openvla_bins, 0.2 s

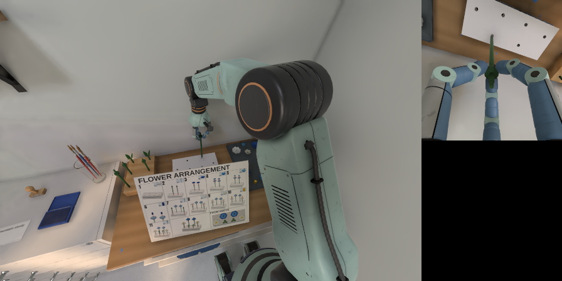R -50 -22 682, -1 68 73, -100 2 -3, 13, tips 0 -15 146, 13 7 146, -12 7 146. Base. Camera 1509, 0 -69 -72

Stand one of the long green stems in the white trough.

128 132 132 128 127 129 1 128 128 128 129 128 129 127 128 129 128 128 128
